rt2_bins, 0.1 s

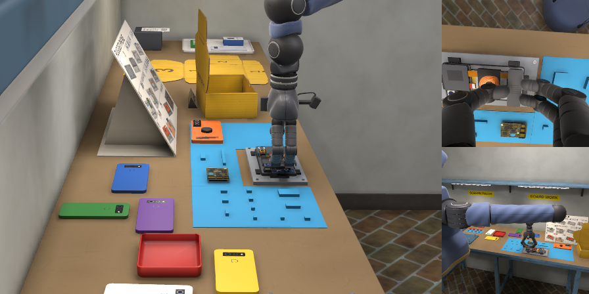R 720 -344 38, 0 0 -100, -27 96 0, 17, tips 0 -21 159, 15 18 160, -15 18 160. Base. Camera 514 1229 622, 20 -92 -33, -97 -22 3

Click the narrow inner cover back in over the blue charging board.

0 128 128 127 128 128 128 252 128 128 128 128 128 128 128 128 128 128 128 128
